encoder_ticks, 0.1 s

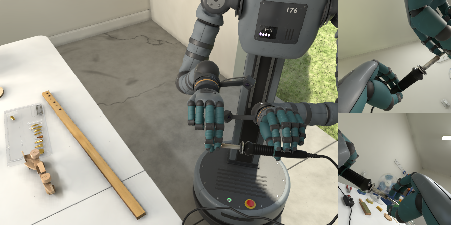R joints 20 14 -12 121 0 -46 18, 563 -127 239, 81 11 -57, 57 7 82, 19, tips 15 30 124, 24 64 125, 6 63 125, -10 40 65, -22 40 59. L joints 41 12 -71 94 101 79 -92, 545 8 237, 98 19 -9, -9 1 -100, 15, tips 15 -30 124, 21 -61 125, 4 -61 126, -12 -58 122, -28 -57 109. Torso joints 636. Camera 1064 -104 771, -73 -17 -67, -22 98 0
2278,2207,1906,3426,2043,1521,2251,19,15,30,124,24,64,125,6,63,125,-10,40,65,-22,40,59,2518,2186,1237,3117,3203,2947,997,15,15,-30,124,21,-61,125,4,-61,126,-12,-58,122,-28,-57,109,636

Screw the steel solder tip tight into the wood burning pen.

2278,2208,1907,3432,2044,1515,2251,19,15,30,124,24,64,125,6,63,125,-10,41,66,-21,39,60,2518,2185,1237,3117,3202,2947,998,1,16,-50,117,20,-50,122,4,-56,123,-12,-54,121,-28,-57,109,636
